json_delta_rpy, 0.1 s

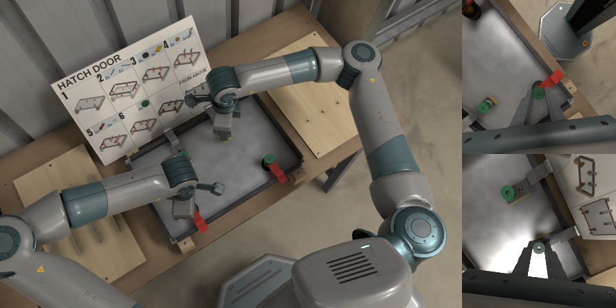R 579 -101 74, 0 1 -100, 80 -60 0, 29. L 434 99 91, 0 0 -100, -85 52 0, 29. Base. Camera 138 155 1169, 31 -20 -93, -53 -85 0

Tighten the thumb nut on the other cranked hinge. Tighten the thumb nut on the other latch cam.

{"right": {"rotation": {"roll": 0.0, "pitch": 0.0, "yaw": -12.3}, "grip": 0.01}, "left": {"rotation": {"roll": 0.0, "pitch": 0.0, "yaw": -11.8}, "grip": 0.01}}
